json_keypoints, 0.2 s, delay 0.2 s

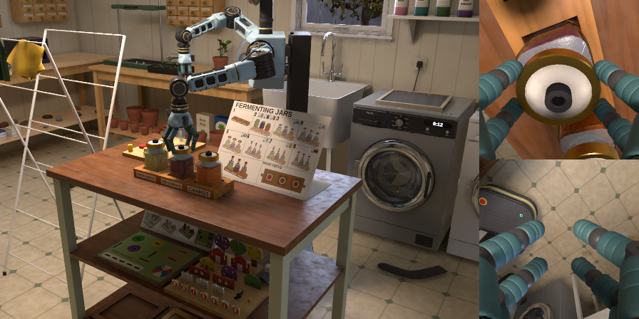R 475 -252 230, 0 0 -100, 39 -92 0, 22, tips 19 -19 131, 19 19 131, -19 19 131, -19 -19 131. L 341 608 139, 0 0 -100, -77 -64 0, 55, tips 19 35 131, 19 -37 131, -19 -39 131, -19 38 131. Base. Camera 25 2218 678, 6 -94 -34, -100 -7 1
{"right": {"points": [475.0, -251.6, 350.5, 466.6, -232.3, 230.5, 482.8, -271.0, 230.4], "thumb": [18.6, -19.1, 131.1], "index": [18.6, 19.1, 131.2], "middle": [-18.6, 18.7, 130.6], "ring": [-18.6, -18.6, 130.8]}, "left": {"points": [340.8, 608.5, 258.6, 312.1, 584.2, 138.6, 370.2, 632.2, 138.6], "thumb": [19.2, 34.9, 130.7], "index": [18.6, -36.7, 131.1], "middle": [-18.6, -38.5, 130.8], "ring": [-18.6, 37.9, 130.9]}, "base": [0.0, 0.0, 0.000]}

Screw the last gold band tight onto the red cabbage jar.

{"right": {"points": [474.8, -251.1, 350.6, 466.3, -231.7, 230.7, 482.7, -270.5, 230.6], "thumb": [18.6, -19.9, 130.9], "index": [18.6, 19.4, 130.8], "middle": [-18.6, 18.8, 130.5], "ring": [-18.6, -18.7, 130.7]}, "left": {"points": [340.6, 608.8, 257.9, 302.6, 577.4, 137.9, 378.9, 639.5, 137.8], "thumb": [19.2, 47.2, 130.7], "index": [18.6, -48.1, 131.0], "middle": [-18.6, -48.9, 130.7], "ring": [-18.6, 47.6, 130.8]}}
